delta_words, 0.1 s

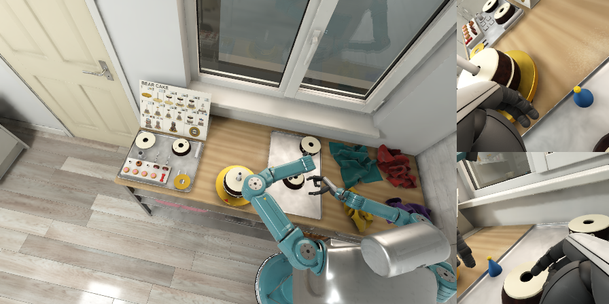R 521 1164 462, -84 54 2, 2 1 100, 43, tips 15 7 124, 15 87 126, 6 44 74. L 369 1146 498, 24 97 -5, 95 -25 -18, 65, tips 15 -7 124, 24 -87 125, 6 -87 125. Base. Camera 1263, 6 87 49, 100 -7 0

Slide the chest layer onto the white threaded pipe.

R right 2 down 5 away 15 tipaway 0 open 1t500500500i500500500m500500501 L right 10 down 7 away 7 ccw 2t500500500i500500500m500500500 B500500500
